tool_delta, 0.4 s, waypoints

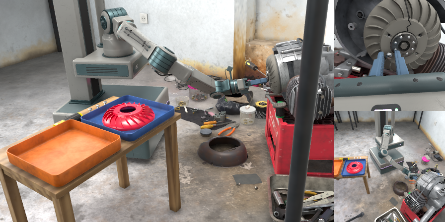R 416 580 1547, 97 -20 -13, -21 -43 -88, 21. Base. Camera 952, -2 42 91, 100 6 0

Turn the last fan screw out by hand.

R500499501500500465488 B500500500
